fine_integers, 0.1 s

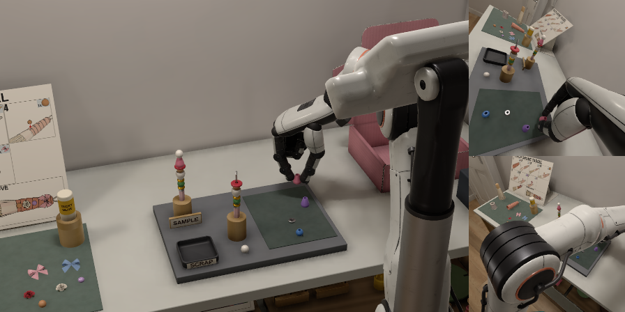R 609 -214 83, -1 0 -100, 83 56 0, 2, tips 22 48 177, 23 81 178, 9 62 100, -14 58 89, -31 56 81. Camera -509 717 1016, 70 -48 -52, -58 -82 -3
60932,-21423,8333,-14719,-27677,-32,160,2163,4837,17658,2267,8052,17805,910,6202,10034,-1397,5790,8943,-3055,5587,8096

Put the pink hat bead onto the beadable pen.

60371,-18231,11840,-13369,-28341,-24,0,2175,5090,17591,2368,7797,17793,901,6178,10044,-1408,5810,8928,-2961,5642,8166
